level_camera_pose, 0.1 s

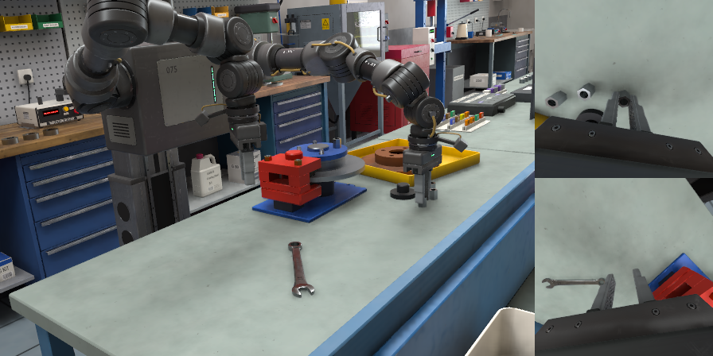R -64 318 1087, 0 100 0, -22 0 98, 32. L 344 434 1213, 0 100 0, -66 0 -76, 18. Base. Camera 459, -2 29 96, 100 7 0
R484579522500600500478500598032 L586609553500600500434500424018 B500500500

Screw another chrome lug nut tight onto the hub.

L585605553500600500436500423010
